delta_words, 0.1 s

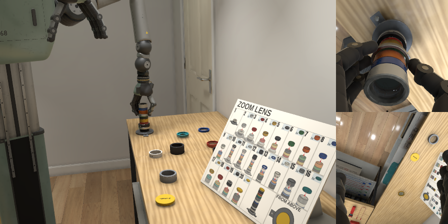R -255 15 1001, 0 100 0, 77 0 64, 126, tips 0 -75 145, 23 74 147, 0 74 147, -23 74 147. L -135 406 1653, -4 100 1, 88 4 -48, 49, tips 0 31 145, 23 -27 146, 0 -35 147, -23 -28 146. Base. Camera 1363, -1 24 97, 100 5 0

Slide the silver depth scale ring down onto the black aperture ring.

R right 0 L down 23 tipaway 0 close 15t500491498i500502500m500512498r500501500 B500500500
